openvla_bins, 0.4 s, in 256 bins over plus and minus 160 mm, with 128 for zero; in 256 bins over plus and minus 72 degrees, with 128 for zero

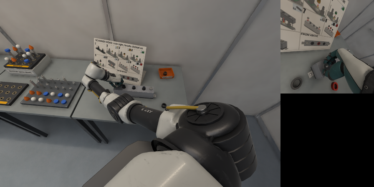R -167 -58 828, 0 60 80, 88 -39 29, 17, tips 15 30 124, 24 62 125, 6 63 125, -10 42 56, -22 42 51. Base. Head -41 53. Camera 1539, 0 -60 -80

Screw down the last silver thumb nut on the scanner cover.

128 128 128 128 106 98 66 126 111 132 129 138 130 128 137 130 128 128 128 128 128 128 128 128 128 128 128
